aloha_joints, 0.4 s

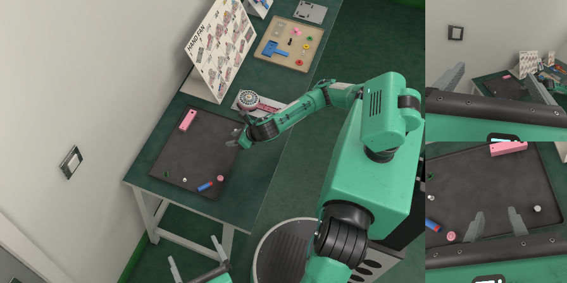R joints 25 39 -55 126 6 -87 -115, 521 -173 107, 66 -4 -75, -6 -100 1, 43. L joints 3 37 52 130 -74 80 -15, 417 418 475, 73 -68 -7, -67 -73 13, 110. Torso joints 716. Base. Camera 252 718 1526, 20 -50 -84, -92 -38 1
[0.050, 0.638, 0.914, 2.261, -1.285, 1.400, -0.263, 1.00, 0.444, 0.682, -0.957, 2.200, 0.109, -1.518, -2.010, 0.39, 0.716, 0.000, 0.000, 0.000]

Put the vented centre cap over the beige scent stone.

[0.050, 0.638, 0.915, 2.261, -1.284, 1.400, -0.263, 1.00, 0.491, 0.438, -1.064, 2.122, 0.002, -1.637, -2.020, 0.43, 0.716, 0.000, 0.000, 0.000]
